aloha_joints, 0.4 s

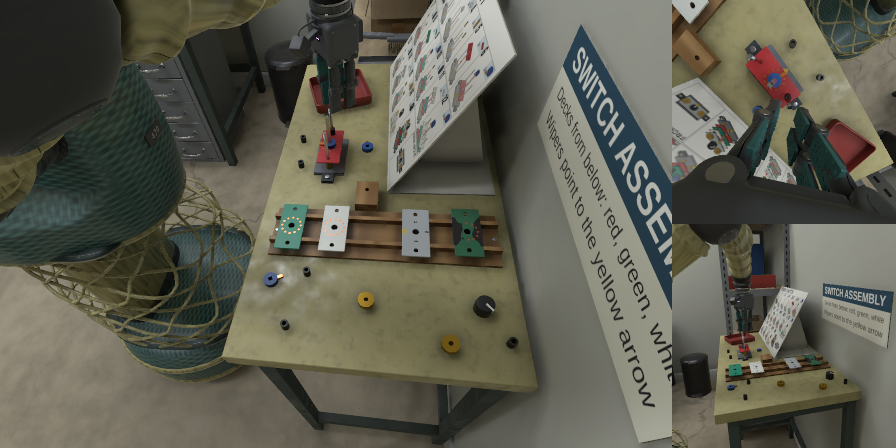R joints 126 24 70 117 -62 -73 49, 569 50 114, 0 0 -100, -54 84 0, 21. Torso joints 426. Camera 643 -550 521, -11 59 -80, 99 7 -8
[2.195, 0.425, 1.213, 2.035, -1.077, -1.279, 0.856, 0.19, 0.426]

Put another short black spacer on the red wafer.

[2.256, 0.577, 1.222, 2.086, -1.041, -1.365, 0.774, 0.23, 0.427]
